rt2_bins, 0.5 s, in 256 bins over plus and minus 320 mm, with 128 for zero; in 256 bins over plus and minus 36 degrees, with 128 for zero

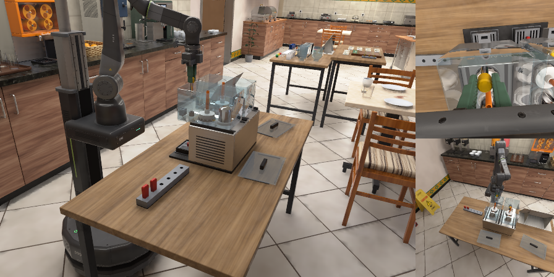R 444 113 371, 0 0 -100, -1 100 0, 21. Base. Camera 1081 -1108 714, -37 83 -42, 90 42 4

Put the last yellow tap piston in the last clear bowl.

0 128 129 100 128 128 127 255 128 128 128
